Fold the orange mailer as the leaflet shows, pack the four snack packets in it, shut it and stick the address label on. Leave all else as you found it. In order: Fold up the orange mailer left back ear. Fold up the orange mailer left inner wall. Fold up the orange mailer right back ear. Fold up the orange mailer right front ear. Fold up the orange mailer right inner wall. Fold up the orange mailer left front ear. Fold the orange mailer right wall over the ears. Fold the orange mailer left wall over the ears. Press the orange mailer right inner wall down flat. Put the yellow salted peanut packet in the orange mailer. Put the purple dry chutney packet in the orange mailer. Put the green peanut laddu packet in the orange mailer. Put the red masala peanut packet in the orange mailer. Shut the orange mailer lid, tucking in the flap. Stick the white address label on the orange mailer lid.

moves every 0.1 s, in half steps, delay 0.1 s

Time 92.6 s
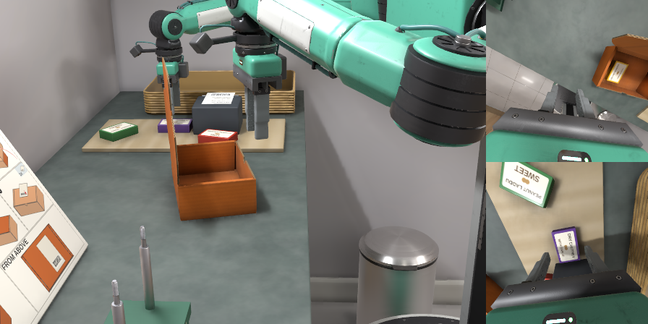C521 R450614640500600500509500600070e528547690 L503576485499600500474500596036e553540408

R504546498e495518493
R502518499
hold
hold
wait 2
R502496499500500500482
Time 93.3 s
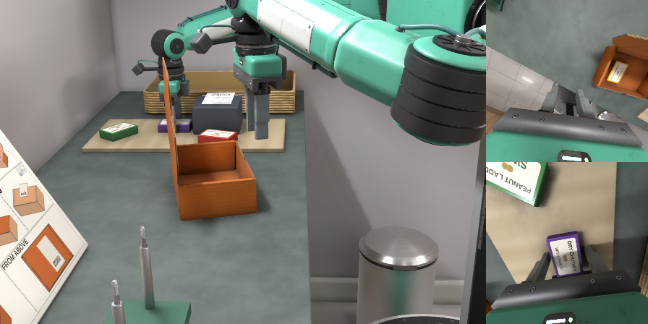C521 R450623640500600500508500600070e527550689 L503576485499600500474500596036e553540408

hold
hold
hold
R502488499
R502446499
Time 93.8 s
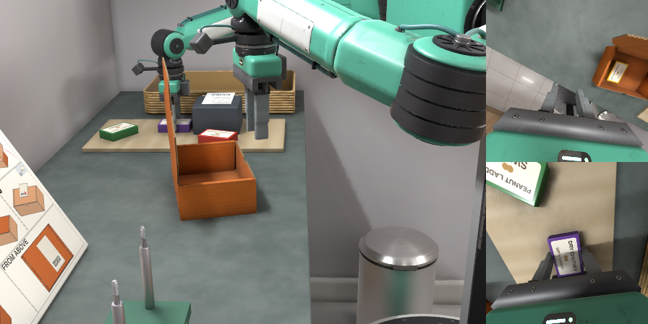C521 R450622640500600500508500600054e527550689 L503576485499600500474500596036e553540408

R503398497500498500500
R506372489500494500500
R511378476500490500500e492462497
R521410443500488500500
R533444410500488500500
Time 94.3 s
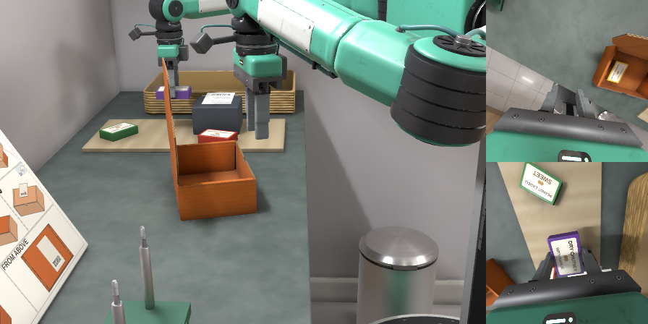C521 R452595634500600500502500600054e527542690 L503576485500600500474500596036e553541408

R541476387500486500500
R544492379500486500500
R546500378500486500500e449500448
R544500379500488500500e446496440
R544498379500488500500
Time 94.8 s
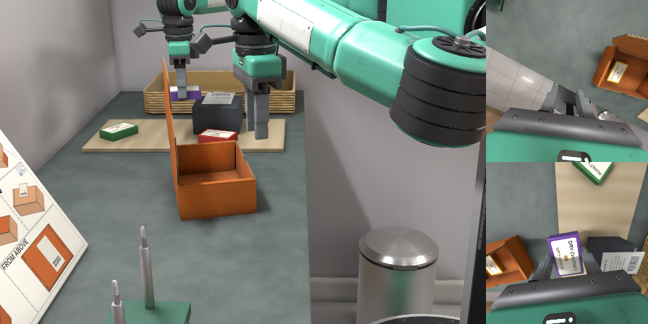C521 R461593606500600500491500600054e518542682 L503576485500600500474500596036e553541408

R545500381499488498500
R545500381499490498500
R545500381e448498418
R544500379
R542504384
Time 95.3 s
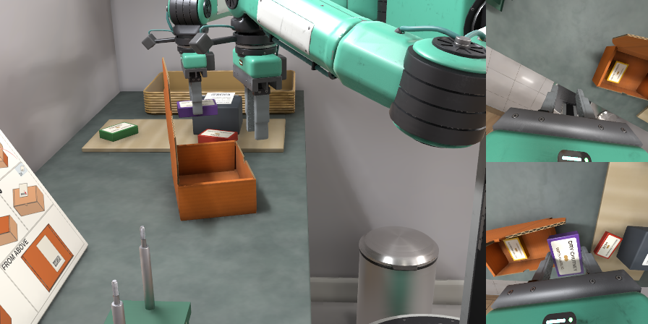C521 R472593571500600501484500599054e502541659 L503576485500600500474500596036e553541409

R538530395498498501500
R532562412
R521594448
R509610481e498552479
R503598501
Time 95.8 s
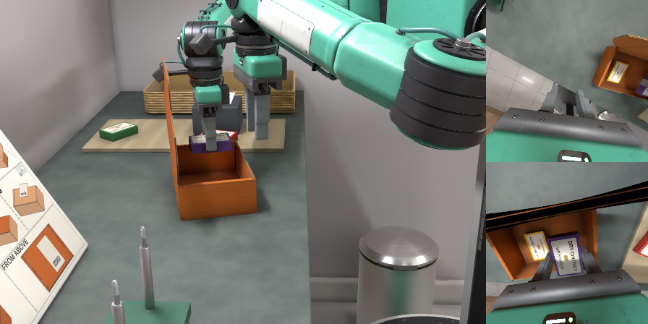C521 R478611552500600500483500599054e496551643 L503576485499600500474500596036e553541408

R502574504
R503550503
R503532501
R501514502
hold
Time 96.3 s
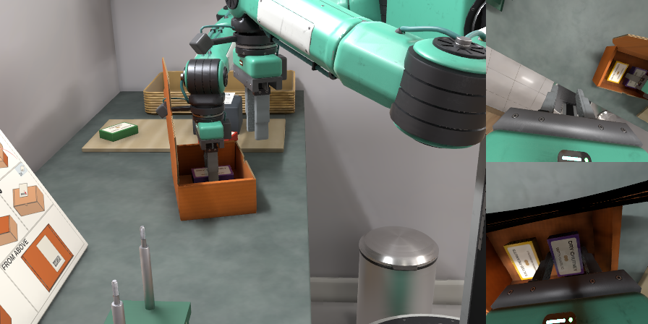C521 R478624552500600500483500599054e496557643 L503576485499600500474500596036e553541408

R503498501
hold
hold
hold
R501498502
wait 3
R501498502500500500516
hold
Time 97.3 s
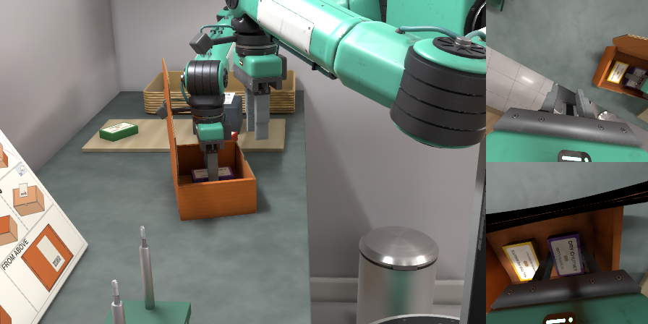C521 R478624552500600500483500599066e496557643 L503576485499600500474500596036e553541408

hold
R503498501
R503468501
R503416501
R499376507e495438509
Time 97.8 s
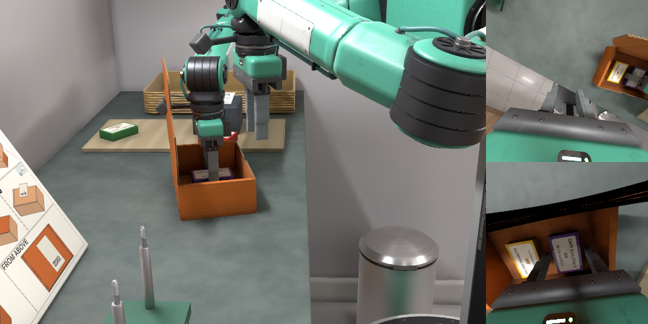C521 R478620553500600500483500599070e496557643 L503576485500600500474500596036e553541408

R497366519e499428518
R490388548
R479426587
R470464617
R467486632
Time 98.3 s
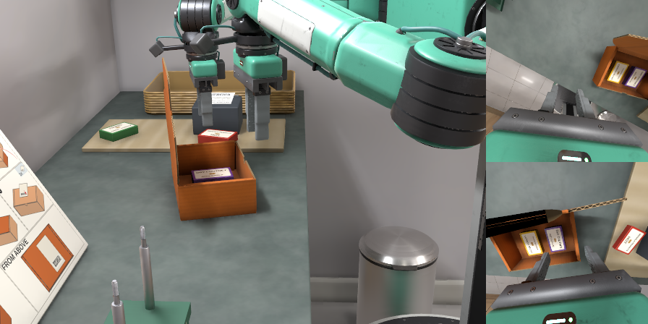C521 R475593565500600500483500599070e499542653 L503576485499600500474500596036e553540408

R468494633500494500500e554494596
R467496632500484500500
R457496625501474502500
R439500617503468501500
R416504599502464499500
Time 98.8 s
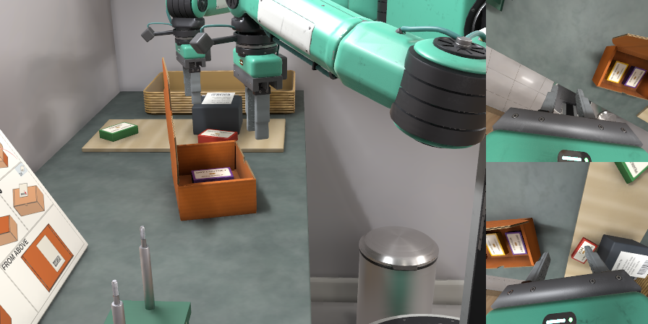C521 R463592603500600500467500594070e516542679 L503576485499600500474500596036e553541408

R396506577500462500500e496496495
R383506561501462502500
R378506554501462502500
R377510553501462502500
R377510553501462502500
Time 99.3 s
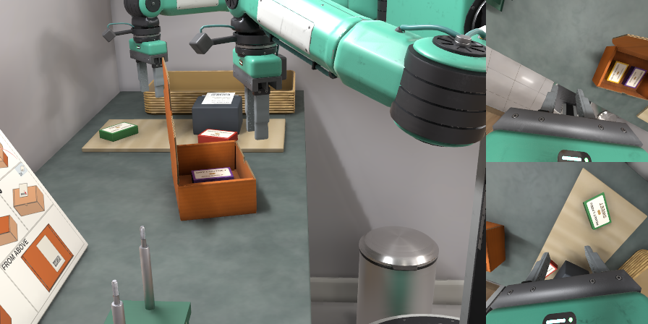C521 R434595621501600499437501578070e511542673 L503576485499600500474500596036e553540408

R390508547502468504500
R413504535502474504500e458498433
R447500518502482504500e470494450
R476498506
hold
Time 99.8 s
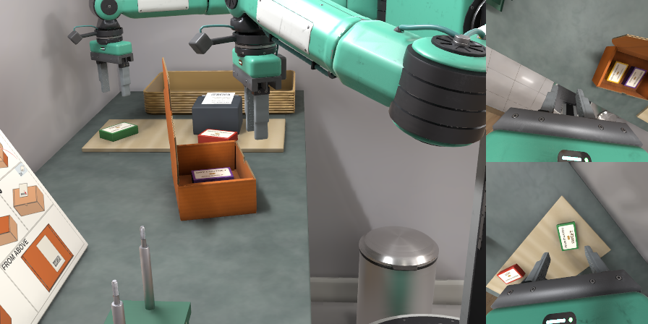C521 R415596630501600500423501564070e503542662 L503576485499600500474500596036e553540408

hold
hold
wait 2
R503496497
R503496497
hold
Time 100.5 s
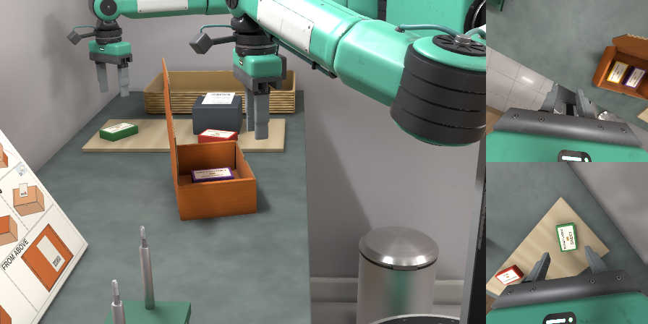C521 R415596630500600500423500564070e503542661 L503576485499600500474500596036e553540408

hold
R502542499
R500586500500502500500
R501612502
R501602502
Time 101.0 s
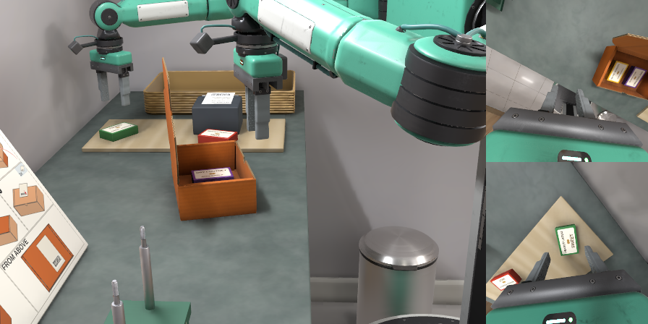C521 R415608630500600500423500564070e503549660 L503576485499600500474500596036e553540408

R504574498e496532484
R504544498e494518485
R502516499
hold
hold
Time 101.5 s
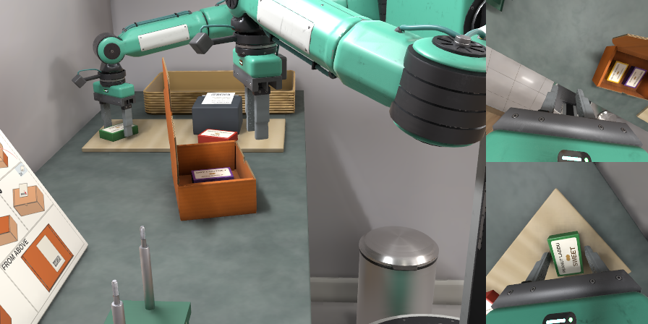C521 R415623630500600500423500564070e502554659 L503576485499600500474500596036e553540408

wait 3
R503496503
hold
R503496501
hold
hold
R502498499500500500482
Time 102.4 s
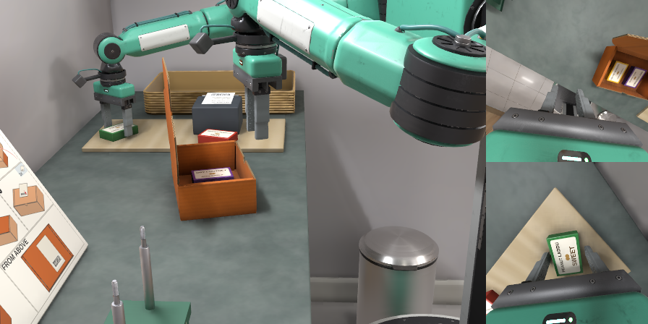C521 R415622630500600501423500564070e503553659 L503576485499600500474500596036e553540408

hold
hold
hold
R504468500
R504416500
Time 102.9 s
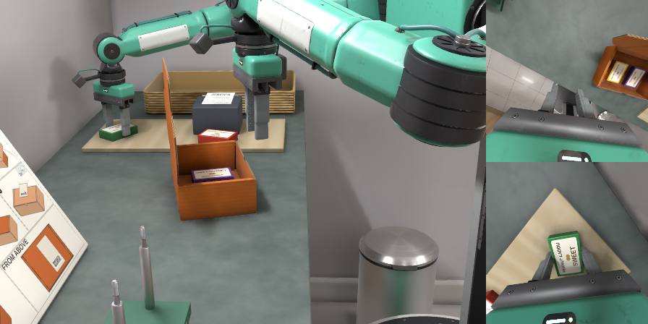C521 R415622630500600501423500564054e503553659 L503576485499600500474500596036e553540408

R508374499498506501500
R520366491500514500500e504440516
R548392480500522500500
R584432462500528500500
R610468453499530498500
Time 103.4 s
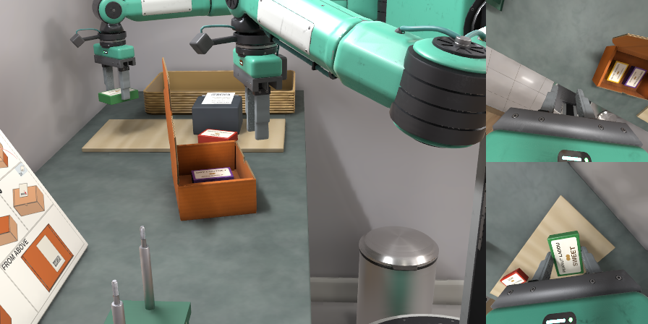C521 R421594627499600500432500573054e507541669 L503576485500600500474500596036e553541408

R623486447499530498500
R626496444499532498500
R625500442501532497500e528500534
R620500436499530498500e518498521
R613500424499530498500e504502505
